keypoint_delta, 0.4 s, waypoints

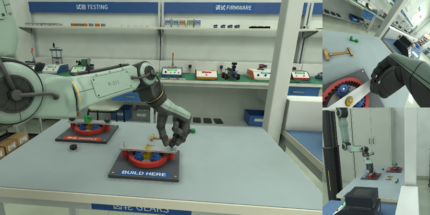R 41 327 707, -2 100 2, 91 1 43, 17, tips 19 36 148, 32 71 150, 9 74 149, -13 51 67. Base. Camera 415, 0 29 96, 100 -2 0

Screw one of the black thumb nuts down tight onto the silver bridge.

R500505500515500507486499493t502514496i498490497m500494498r500500500 B500500500
